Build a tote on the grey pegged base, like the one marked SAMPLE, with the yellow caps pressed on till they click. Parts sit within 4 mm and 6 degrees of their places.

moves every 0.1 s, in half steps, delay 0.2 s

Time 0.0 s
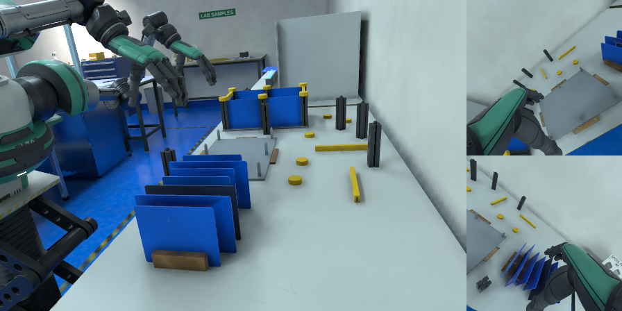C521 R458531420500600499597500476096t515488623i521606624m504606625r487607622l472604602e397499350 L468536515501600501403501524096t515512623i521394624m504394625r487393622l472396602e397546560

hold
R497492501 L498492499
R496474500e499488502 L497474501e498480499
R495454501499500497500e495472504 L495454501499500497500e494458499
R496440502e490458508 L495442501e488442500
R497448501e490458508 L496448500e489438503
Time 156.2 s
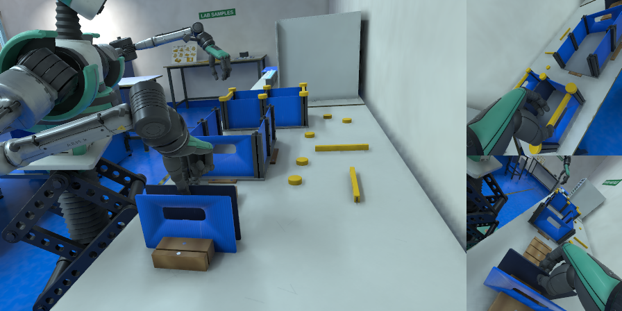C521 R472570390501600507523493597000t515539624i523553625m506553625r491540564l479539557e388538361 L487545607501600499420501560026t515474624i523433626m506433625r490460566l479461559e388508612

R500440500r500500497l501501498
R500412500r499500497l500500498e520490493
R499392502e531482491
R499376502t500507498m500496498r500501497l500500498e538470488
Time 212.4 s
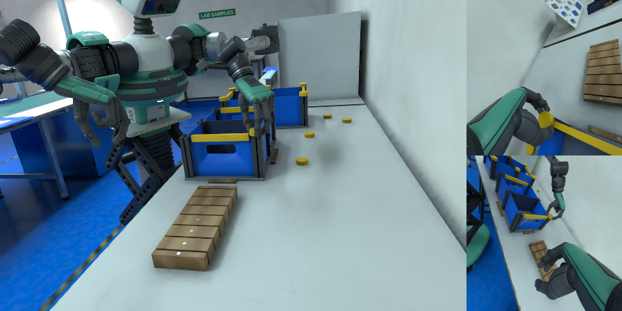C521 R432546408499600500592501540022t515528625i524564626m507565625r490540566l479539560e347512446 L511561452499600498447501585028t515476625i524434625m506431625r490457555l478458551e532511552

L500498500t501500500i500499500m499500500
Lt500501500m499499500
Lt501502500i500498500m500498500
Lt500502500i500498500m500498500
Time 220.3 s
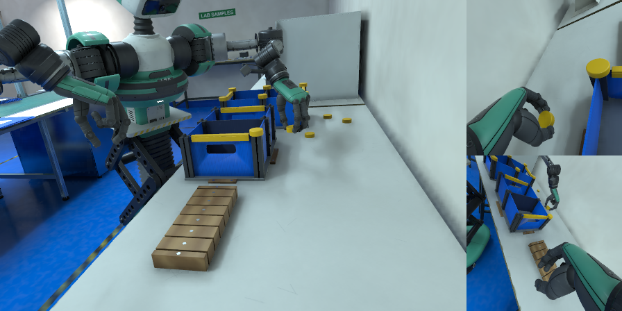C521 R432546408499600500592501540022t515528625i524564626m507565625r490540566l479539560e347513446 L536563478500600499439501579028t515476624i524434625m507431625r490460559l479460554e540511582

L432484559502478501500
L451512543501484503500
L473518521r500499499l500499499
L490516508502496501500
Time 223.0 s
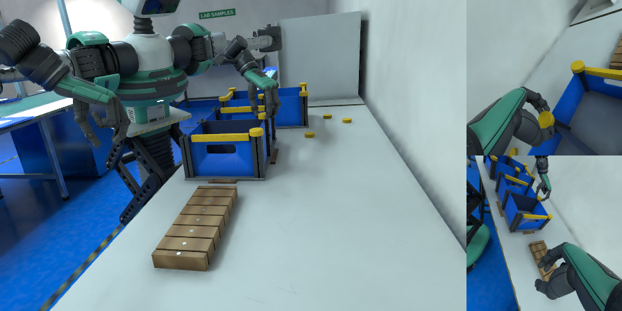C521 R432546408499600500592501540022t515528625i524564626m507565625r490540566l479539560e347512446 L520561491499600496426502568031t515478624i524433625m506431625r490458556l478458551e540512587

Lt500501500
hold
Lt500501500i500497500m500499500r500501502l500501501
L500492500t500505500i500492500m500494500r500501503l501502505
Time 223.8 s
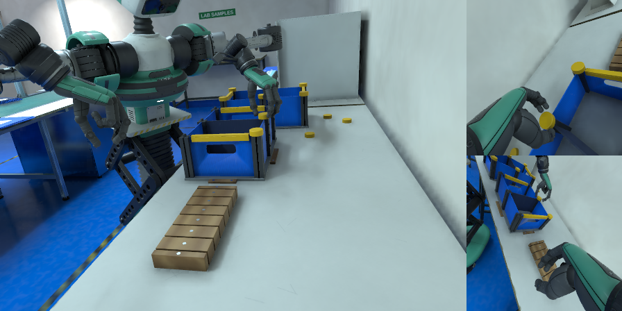C521 R432546408499600500592501540022t515528625i524564626m507565625r490540566l479539560e347512446 L520559491499600496426502568044t515483624i524424625m506423625r491460561l478460555e540511587

L529488478495500490500r500500502
L526502480496500491500
L517512487497500493500r500500502l500500501
L508518495498500496500
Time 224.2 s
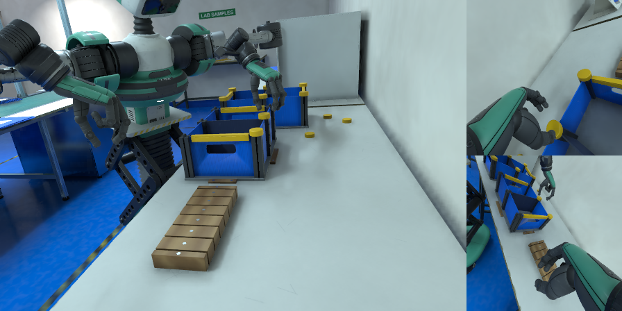C521 R432546408499600500592501540022t515528625i524564626m507565625r490540566l479539560e347512446 L525555487504600493427508567046t515484624i524423625m506423625r491460564l479461559e540509585

L503522499
L499524502
L502528501
L502528501
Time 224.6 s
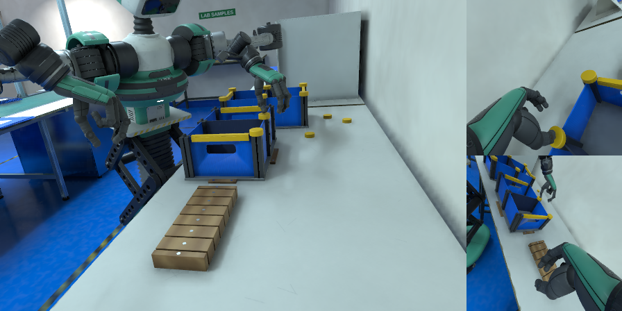C521 R432546408499600500592501540022t515528625i524564626m507565625r490540566l479539560e347512446 L527557486507599491427511567045t515483624i524423625m506423625r491460566l479461559e540511585

Lt501501501
Lt501502501
hold
hold
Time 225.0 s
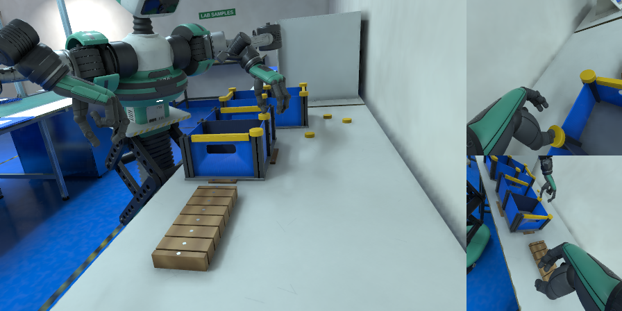C521 R431546408499600500592501540022t515528625i524564626m507565625r490540566l479539560e347512446 L526557486506600492427510567044t514482624i524423625m506423625r491460566l479461560e540511585

L503512502t502503501
L507496504500498500500
L521478520500490500500t502504501
L535464542500480500500e497482536
L553480567501468503500t499499500e495486555
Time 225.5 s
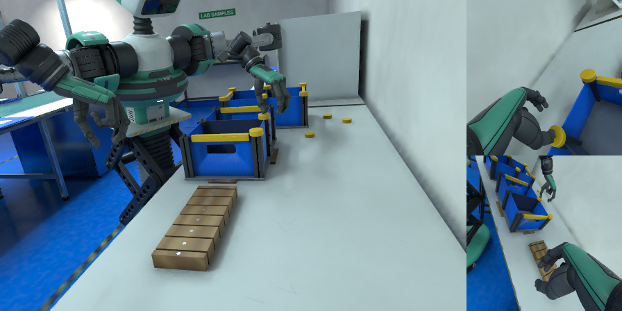C521 R432546408499600500592501540022t515528625i524564626m507565625r490540566l479539560e347512446 L527557487505600493426508567046t516484624i524423625m506423625r491460566l479461560e540510587

L569516583502458504500
L577550590504454505500
L577570590504456505500
L576576587504456505500
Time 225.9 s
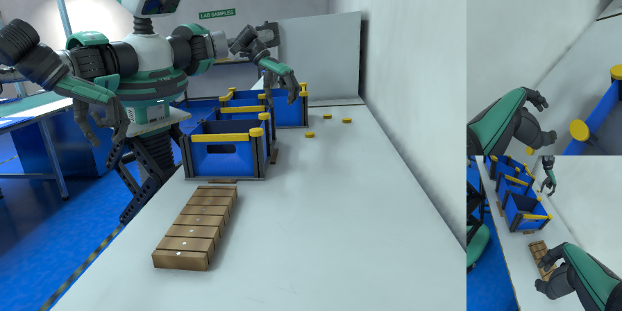C521 R432546408499600500592501540022t515528625i524564626m507565625r490540566l479539560e347512446 L539556501504600495412506547046t515484625i524423625m506423625r491460566l479461560e539511599

L574576586504456505500
L573574584503458507500
L568572581501460505500
L556558566501468503500
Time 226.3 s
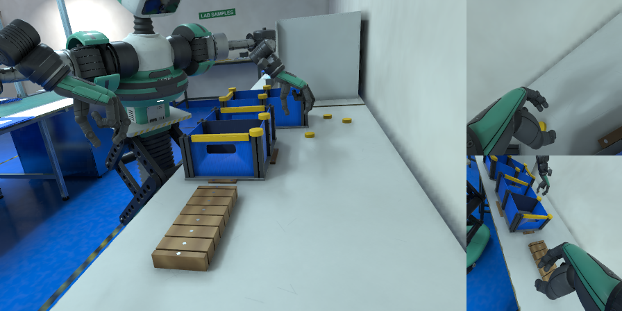C521 R432546408499600500592501540022t515528625i524564626m507565625r490540566l479539560e347512446 L554571519501600498402501518046t515484625i524423625m506423625r491460566l479461560e535516611

L538538546502478501500
L519518523502488501500
hold
L500500500
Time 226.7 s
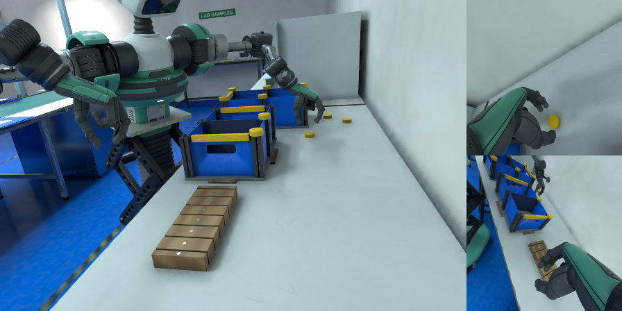C521 R432546408499600500592501540022t515528625i524564626m507565625r490540566l479539560e347512446 L564582531499600498400499498046t515484625i524423625m506423625r491460566l479461560e533518616

hold
hold
L501512498t500498499m500501500e503496495
L502524497501500498500t500493499i499503500m500503500r499500499l500500499
L504540498t500497500i500501500m500501500r499500500l500499500
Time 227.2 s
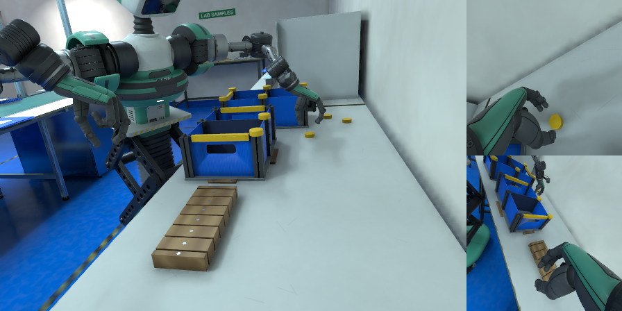C521 R432546408499600500592501540022t515528625i524564626m507565625r490540566l479539560e347512446 L564582532499600498400499497046t515484625i524423625m506423625r491460566l479461560e534518615

L504548498t500501500l501500500
L503548499r500500501l500500501
L500538500i500499500
L499522502
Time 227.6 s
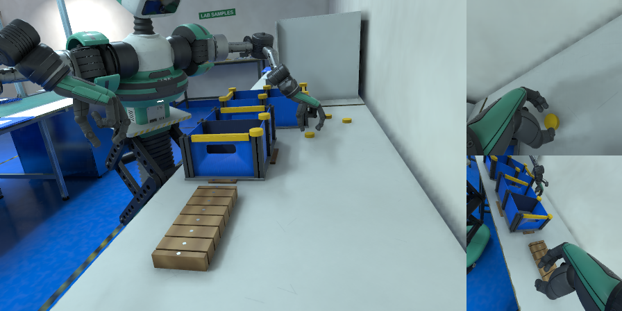C521 R432546408499600500592501540022t515528625i524564626m507565625r490540566l479539560e347512446 L565590531499600499400499497042t515481624i524425625m506424625r490460566l479461559e535520612

hold
L499508502500500500500
Lt500501501i500499501
Lm500499501
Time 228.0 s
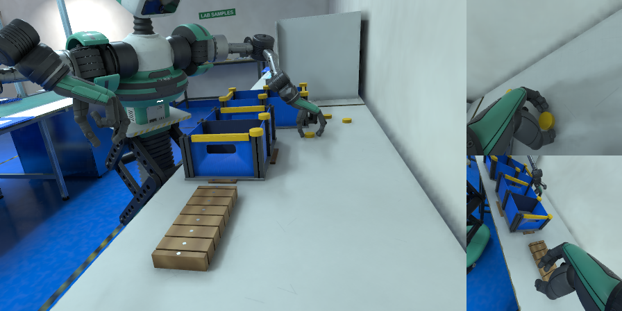C521 R432546408499600500592501540022t515528625i524564626m507565625r490540566l479539560e347512446 L565593531500600498400500497043t515482624i524424625m506424625r490460566l478461560e535520612

Lt500498501i500502501m500502501
Lt500495500i500505500m500504500
Li500506500m500505500
Lt500494500i500507500m500505500
Li500507500m500505500
Lt500494499i500507499m500505500
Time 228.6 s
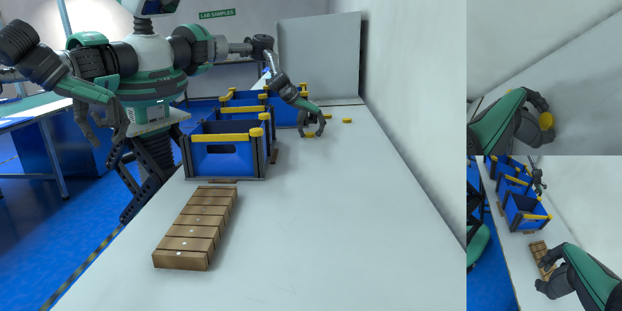C521 R432546408499600500592501540022t515528625i524564626m507565625r490540566l479539560e347512446 L565593531500600498400500497039t515481625i524427626m506428625r490460566l478461560e535520612

Lt500493499i500508499m500505500
Lt500498500i500507500m501500500
L499510502t500499500i500505500
Lt501495499i500501499m500502499l501500499
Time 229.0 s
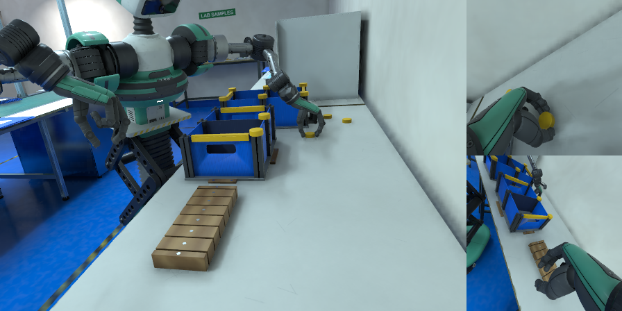C521 R432546408499600500592501540022t515528625i524564626m507565625r490540566l479539560e347512446 L565593531500600498400500497031t515479625i524434625m506432625r490460566l478461560e535520612

Lt501488498i499502499m499505499r500500498l501500498
Lt502483496i499505498m499507498r500500497l501500497
L499506502
L498490503i499507498m500508498r500500497l501500497
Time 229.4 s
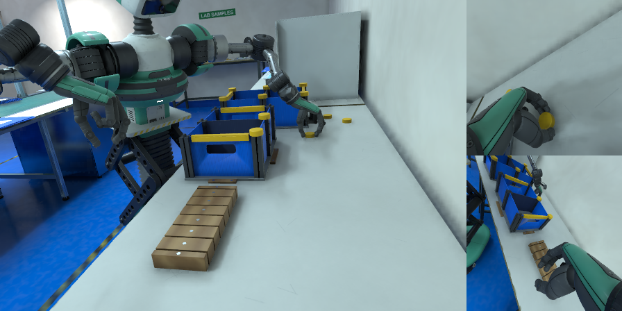C521 R432546408499600500592501540022t515528625i524564626m507565625r490540566l479539560e347512446 L565593531500600498400500497030t515478624i524435625m506432625r490460565l479461559e535520612

L493464503502498501500r500500497
L478424501500490500500t501488498i499506499m500507498l501500498
L459396499500482500500t500490498i499505499m500506498r500500497l500500498e502474501
L437382500500474500500m500507498l500500498e506468490
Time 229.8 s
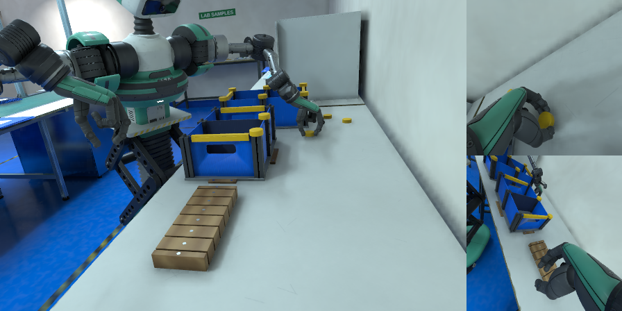C521 R432546408499600500592501540022t515528625i524564626m507565625r490540566l479539560e347512446 L564589531500600499400500495028t515477624i524435625m506432626r490460562l479461556e534519613

L423382500502468501500t500488497i499505498r500499497l500500498
L409392499502462501500t501486497i499506498m500508497l500499498
L402410500502458501500t501485497r500499498e518466439
L400446500502458501500r500499498e515444432
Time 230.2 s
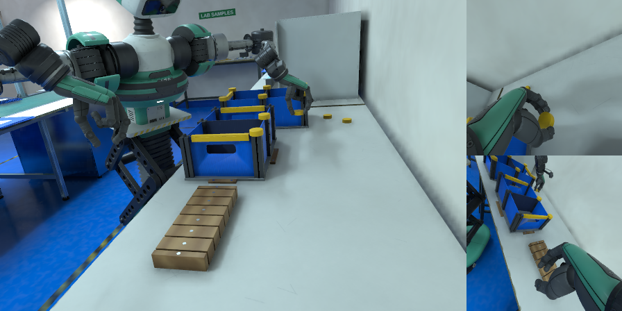C521 R432546408499600500592501540022t515528625i524564626m507565625r490540566l479539560e347513446 L551566531500600498403500476028t515477624i524436625m506432626r490460559l479461553e536513609

L406482502502462501500l500499499e508426432
L435508503503472502500r500499499e503446448
L466516503502484501500e501470471
L487514502
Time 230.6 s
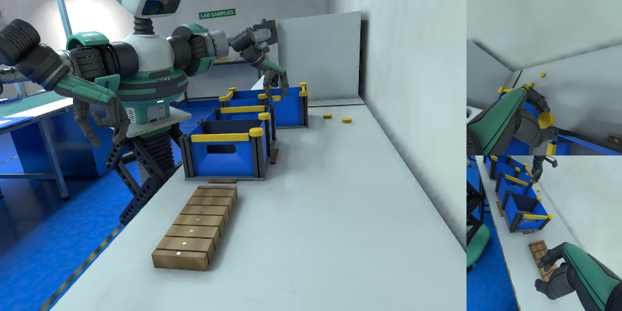C521 R432546408499600500592501540022t515528625i524564626m507565625r490540566l479539560e347512446 L532557531501600498413500451028t515477624i523436625m507432625r490459557l478459552e538502597

Lt500490498i500504499m499506498r499499499l500499499
L499500502501500503500
Lr499498499
Lr500499500
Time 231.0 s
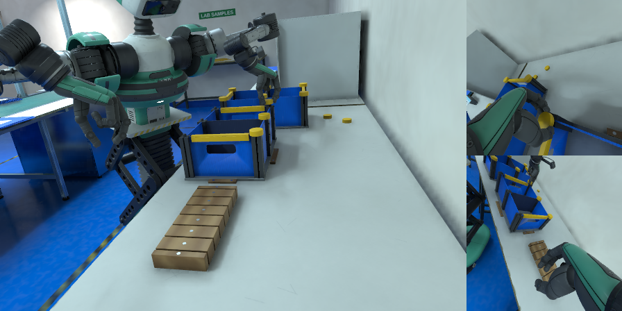C521 R432546408499600500592501540022t515528625i524564626m507565625r490540566l479539560e347513446 L529559531500600499415499447028t515477624i524436625m506432625r490458556l478459551e538501595

hold
hold
L500500500
hold
L501502498
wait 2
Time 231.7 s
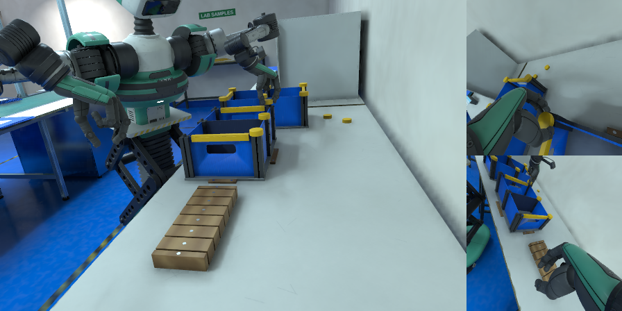C521 R432546408499600500592501540022t515528625i524564626m507565625r490540566l479539560e347513446 L529560531499600499415499447028t515477624i524436625m506432625r490457556l478458551e538501595

hold
L500498500
L502498497503500499500
L506496494e499488490
L507496492503500499500e496480491
L508496495503500499500e496480491
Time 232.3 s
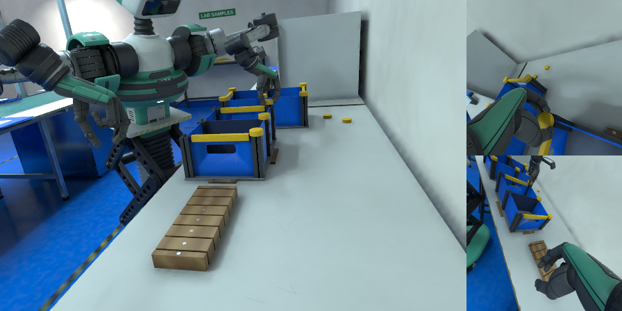C521 R432546408499600500592501540022t515528625i524564626m507565625r490540566l479539560e347512446 L530560530500600500415500447028t515477624i524436625m506432625r490457556l478458551e538500594

L504504498e496484491
L504504498e497488493
L501510498e499494495
L500508500e498492496
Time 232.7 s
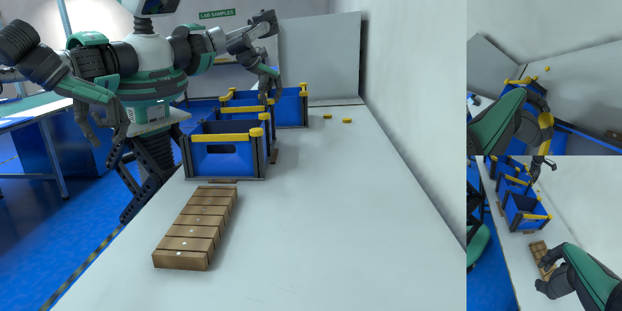C521 R432546408499600500592501540022t515528625i524564626m507565625r490540566l479539560e347513446 L531560529500600501415501447028t515477624i524436625m506432625r490457556l478458551e538497592

L499510502e498490496
L500506500e498492499
L500502500e498494499
Le500500500
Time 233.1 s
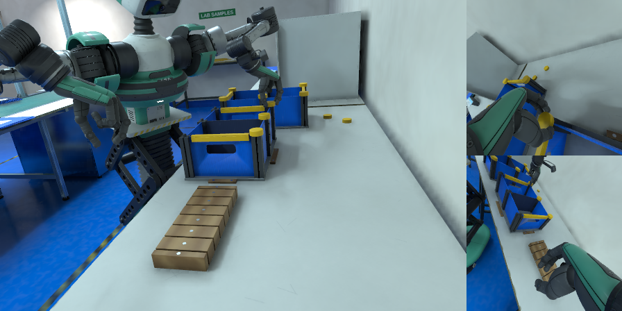C521 R432546408499600500592501540022t515528625i524564626m507565625r490540566l479539560e347512446 L531561529500600501415500447028t515477624i524436625m506432625r490457556l478458551e537495592

hold
Lt500488498i499505499m500507498
Lt500494499i499502500m500504499
L500500500t501500500i500499500m500500501
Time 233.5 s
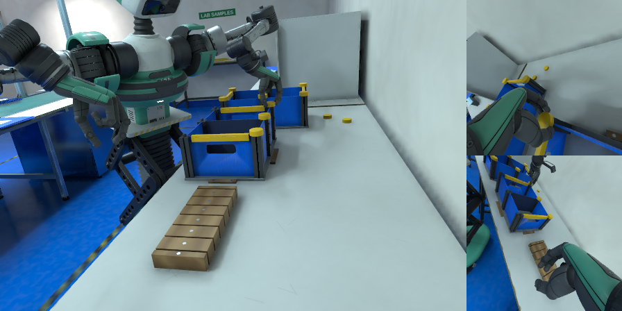C521 R432546408499600500592501540022t515528625i524564626m507565625r490540566l479539560e347512446 L531562529500600501415500447028t515477624i524436625m506432625r490457556l478458551e537495592

Lt500501500m500499500
Lt500501500i500498500m500498500
Lt500502500i500498500m500498499
Li500498500m500498500
L500498500
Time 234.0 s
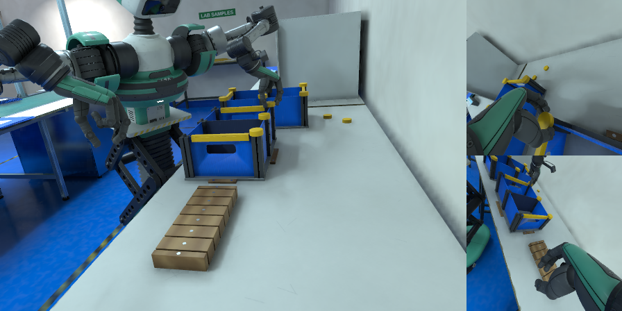C521 R432546408499600500592501540022t515528625i524564626m507565625r490540566l479539560e347512446 L531562529500600501415500447032t515479624i524434625m506430625r490457556l478458551e537495592

Lt500499500i500496500m500499500r500501502l500501501
L500494500t500503500i500492500m500495500r500502506l501502505
L500486500t500504500i500491500m500494500r500501504l500502504e496486502
L502476504501500498500r500503504l501502506e492476505
L508470507502498497500r500502504e490470508
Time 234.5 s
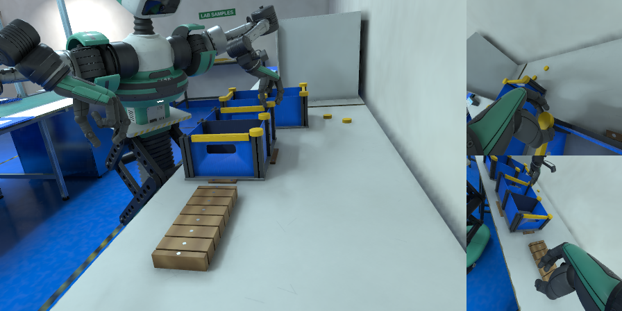C521 R432546408499600500592501540022t515528625i524564626m507565625r490540566l479539560e347512446 L531560529500600501415500447041t515482624i524426625m506425625r490459560l478460554e537494592

L517474515502500492500l501500504
L526484523503500488500i500499500l501500502
L527498525505500487500r500500502l500500502
L519510519503500490500l500500501
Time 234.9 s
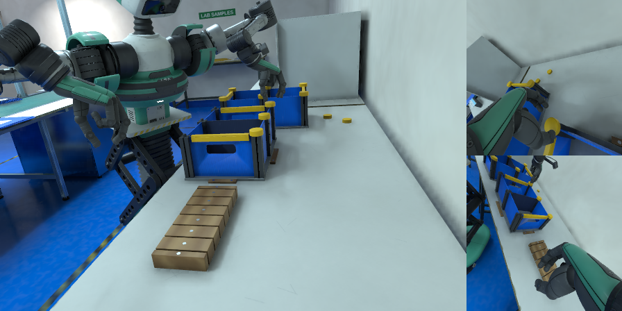C521 R432546408499600500592501540022t515528625i524564626m507565625r490540566l479539560e347512446 L534556532505600503415505447046t515484624i524423625m506423626r490461564l479461559e535490595

L509518508r500499501
L503522502r500499501
L499524502
L501528503
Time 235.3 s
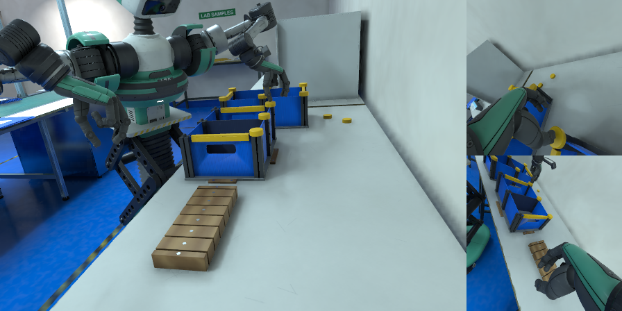C521 R432546408499600500592501540022t515528625i524564626m507565625r490540566l479539560e347512446 L537557534509600504415510448045t514483624i524423625m506423626r490460566l479461560e536492597

L503530502t501502501
hold
hold
L507508504t502505502
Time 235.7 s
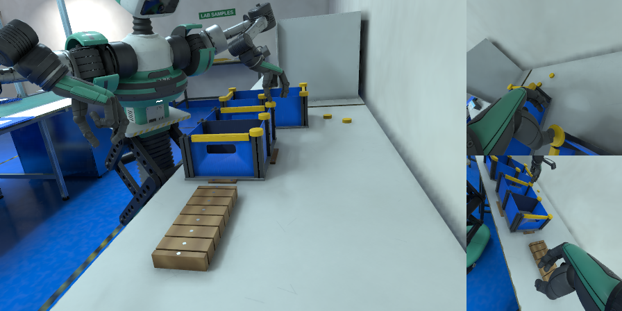C521 R431546408499600500592501540022t515528625i524564626m507565625r490540566l479539560e347512446 L536558534508600502415508447043t514481623i524423625m506423626r490460566l479461560e536492597

L514490508503502499500
L544472517501508498500t501505501e490500543
L574460528500514500500t500501500e485514575
L606468545499520502500t499499500e478536603
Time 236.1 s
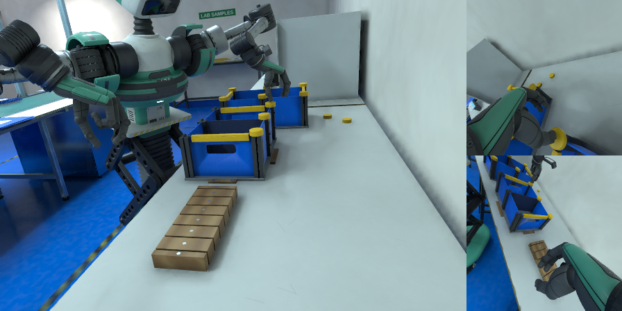C521 R432546408499600500592501540022t515528625i524564626m507565625r490540566l479539560e347513446 L540555535507600502414508449048t516486625i524423625m506423626r490460566l479461560e535493601

L628488555498526503500t499498499e472556602
L640500558498528503500e471570592
L643506558501528503500
L638518554501528503500
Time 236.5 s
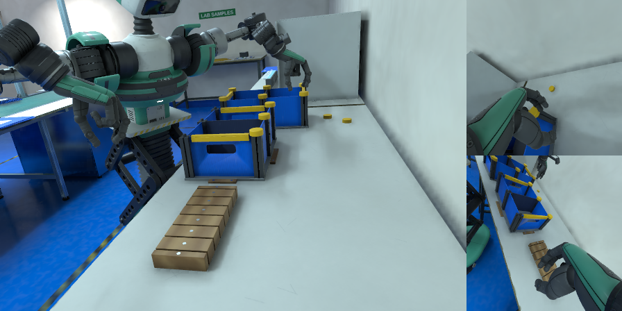C521 R432546408499600500592501540022t515528625i524564626m507565625r490540566l479539560e347512446 L564552545505600500407504464046t515484624i524423625m506423626r490460566l479461560e530503621

L628536551499526502500
L614568547499522502500
L604594544500520500500
L596608539500520500500
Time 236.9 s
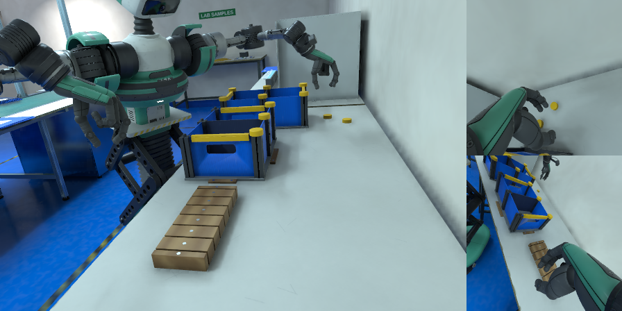C521 R432546408499600500592501540022t515528625i524564626m507565625r490540566l479539560e347512446 L590559556501600500402501481046t515484624i524423625m506423626r490460566l479461560e526511628

L589604535499518502500
L568582527497514501500
L547556519498510499500e507510485
L523528509e504512493
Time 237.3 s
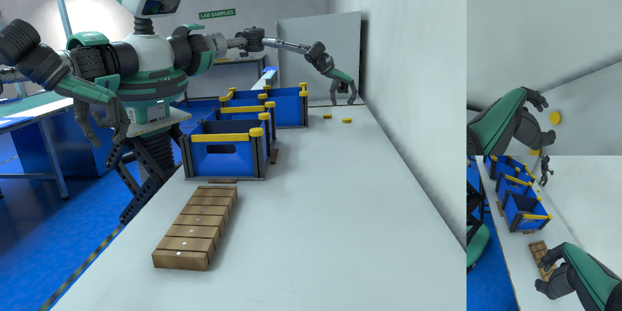C521 R432546408499600500592501540022t515528625i524564626m507565625r490540566l479539560e347512446 L607579564499600500400499494046t515484624i524423625m506423626r490460566l479461560e528512625

hold
L501498498
hold
hold
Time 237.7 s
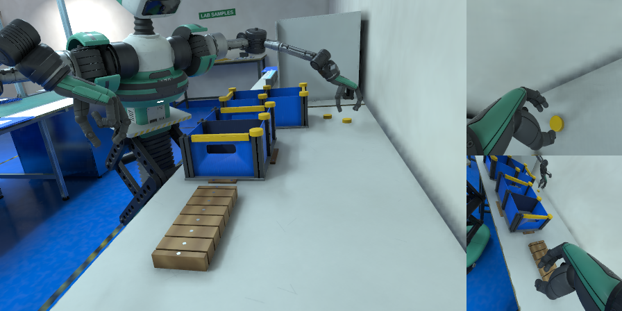C521 R432546408499600500592501540022t515528625i524564626m507565625r490540566l479539560e347513446 L610583565500600499400500496046t515484624i524423625m506423626r490460566l479461560e529513624

hold
L498510499t500498500i500501500m500501499
L498522496t500493500i499503500m500504499r500500499l500500499
L498538496499502502500t500498500i500501500m500501500r499500500l501500500
L499548497r500500501
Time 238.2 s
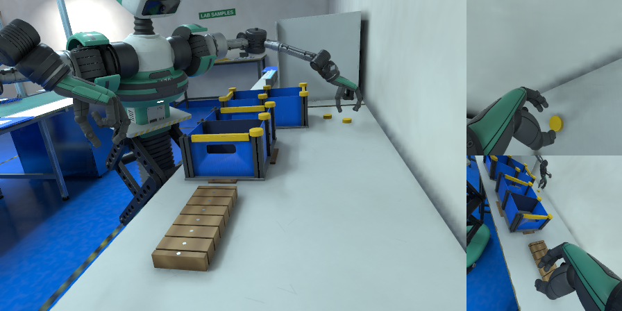C521 R432546408499600500592501540022t515528625i524564626m507565625r490540566l479539560e347513446 L610585565500600499400500496043t515482624i524424625m506424625r490460566l479461560e529514624

L500546500t500503500r500500501
L500536500m500499500
L498520499
hold
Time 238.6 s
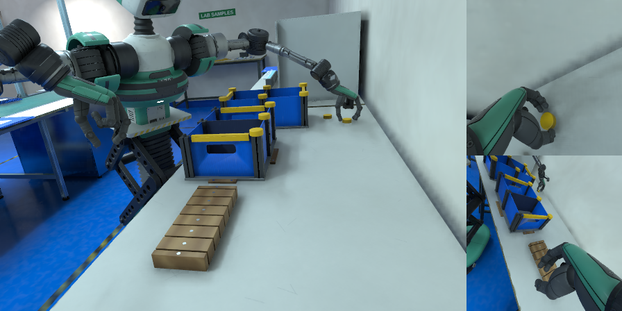C521 R432546408499600500592501540022t515528625i524564626m507565625r490540566l479539560e347513446 L610593564500600499400500497043t515482624i524424625m506424625r490460566l479461560e531515621

hold
Lm501499501
Lt501498500i500502500m501502500
Lt500496500i500504500m501504500
hold
Li500504500m500504500
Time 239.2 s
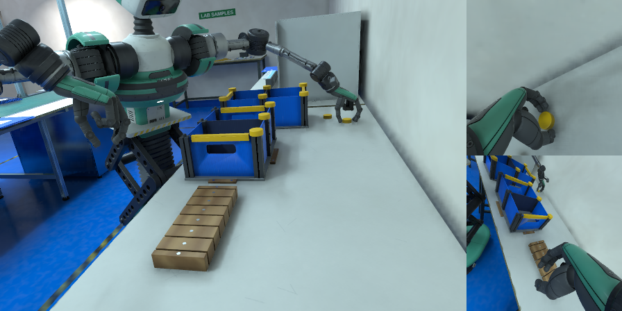C521 R432546408499600500592501540022t515528625i524564626m507565625r490540566l479539560e347513446 L610594564500600499400500496043t515482624i524424625m506424625r490460566l479461560e531515621

Lt501496500i500504500m500504500
Lt501496500i500504500m500504500
Lt501496500i500504500m500504500
Lt501495500i500505500m500504500
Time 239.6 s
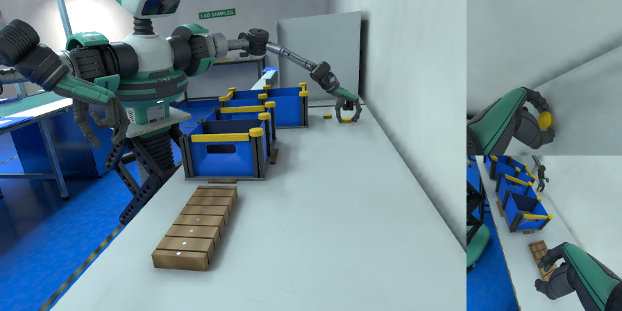C521 R432546408499600500592501540022t515528625i524564626m507565625r490540566l479539560e347513446 L610593564500600499400500497037t514481624i524427625m507430625r490460566l479461560e531515621

Li500505500m500504500
L501508503t501500500i500505500m500499500
Li500505500
Li500505500
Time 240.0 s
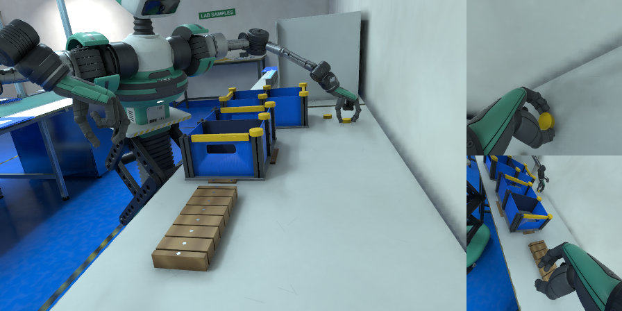C521 R432546408499600500592501540022t515528625i524564626m507565625r490540566l479539560e347513446 L610593564500600499400500497033t514480624i524432625m507432625r490460566l479461560e531515621

Li499505500
Li499506500
Li499507500
Li500507499
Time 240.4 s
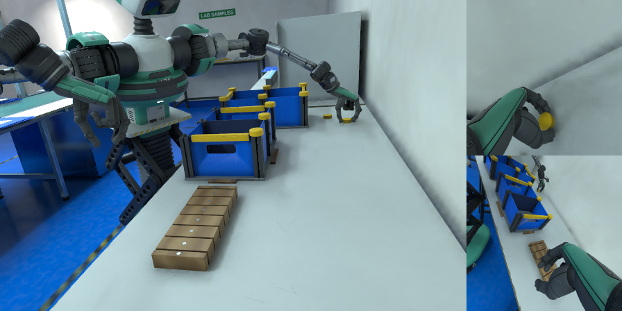C521 R432546408499600500592501540022t515528625i524564626m507565625r490540566l479539560e347513446 L611593564501600498400500497033t515481624i524435626m507431625r490460566l479461560e531515621

Li500509499
Lt501495500i499505499m499501500r500500499
Lt501489499i499506498m499504499r500500498l500500498
Lt502483497i498509497m499506498r500500497l500500497
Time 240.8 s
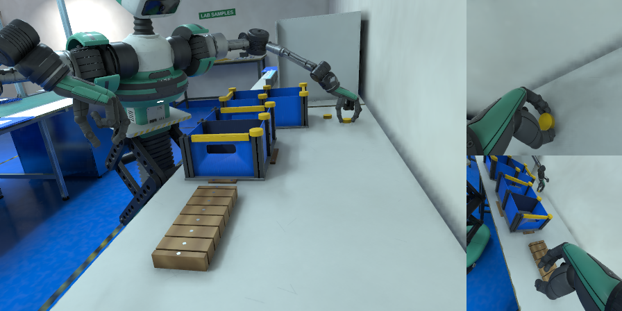C521 R432546408499600500592501540022t515528625i524564626m507565625r490540566l479539560e347513446 L611593564501600498400501496032t515481624i525438627m507431625r490460566l479461560e531515621

L495506501i498510496m500506498r500500497
L491490499t501485497i498512497m500507498r500500497l501500497
L484468492r500500497
L464436474t501487497i498510497r500500497l501499498
